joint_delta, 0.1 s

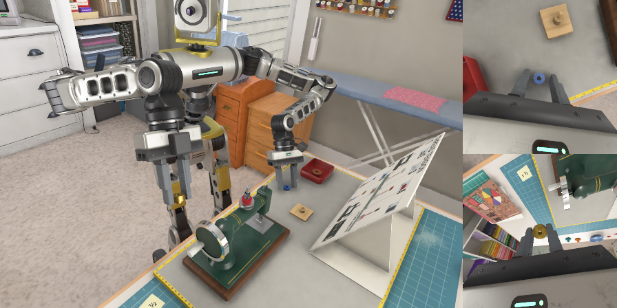R joints 104 50 -83 80 -102 89 -161, 585 -332 1159, 44 -9 -89, -12 98 -16, 27. L joints 73 44 -94 119 -135 70 68, 446 120 901, 45 -12 -88, -25 -97 0, 40. Torso joints 446. Base. Camera 967 -491 1519, -68 49 -55, 55 83 6

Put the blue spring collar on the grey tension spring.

R500500500500500500500491 L500500500500500500500477 B500500500
